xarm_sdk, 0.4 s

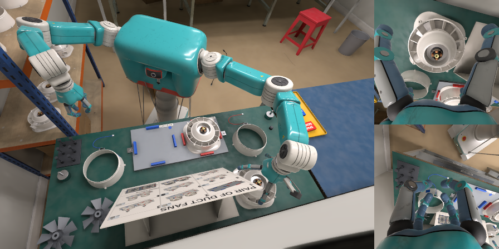R 496 -130 177, -1 1 -100, -12 99 1, 28, tips 0 -21 123, 20 0 123, 0 21 123, -20 0 123. L 489 596 114, 0 -1 -100, 100 -2 0, 126, tips 0 91 111, 90 0 112, 0 -91 112, -90 0 112. Base. Camera 778 359 764, -53 -13 -84, -33 94 6
right.set_servo_cartesian([496.4, -130.1, 177.1, 179.6, -0.7, -173.4])
right.set_gripper_position(189)
right.move_thumb(0.0, -20.8, 123.4)
right.move_index(20.1, 0.0, 123.2)
right.move_middle(0.0, 20.6, 123.3)
right.move_ring(-20.3, 0.0, 123.1)
left.set_servo_cartesian([488.5, 595.7, 114.5, 179.8, 0.5, 88.7])
left.set_gripper_position(850)
left.move_thumb(0.0, 90.6, 111.3)
left.move_index(89.7, 0.0, 111.8)
left.move_middle(0.0, -91.0, 111.9)
left.move_ring(-90.2, 0.0, 111.6)
base.move(0.0, 0.0, 0.0)

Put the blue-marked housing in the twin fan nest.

right.set_servo_cartesian([495.9, -130.2, 177.4, 179.6, -0.7, -173.4])
right.move_thumb(0.0, -20.9, 123.4)
right.move_index(21.2, 0.0, 123.6)
right.move_middle(0.0, 21.2, 123.7)
right.move_ring(-21.0, 0.0, 123.6)
left.set_servo_cartesian([495.8, 595.6, 108.0, 179.6, 0.0, 90.3])
left.move_thumb(0.0, 91.3, 110.6)
left.move_index(90.0, 0.0, 111.2)
left.move_middle(0.0, -90.2, 111.4)
left.move_ring(-91.2, 0.0, 111.1)
